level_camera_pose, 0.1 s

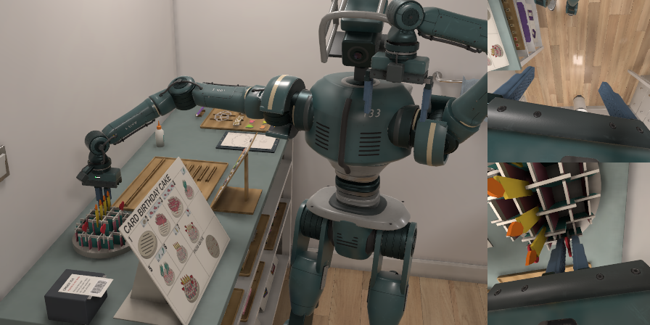R -438 917 1694, 0 100 0, -98 0 20, 13. L 323 461 1264, 0 100 0, 89 0 -45, 110. Base. Camera 1001, 0 42 91, 100 1 0
R390729674500600500402500520013 L581615566500600500589500455110 B500500500

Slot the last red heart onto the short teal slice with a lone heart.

R390728674500600500402500520018
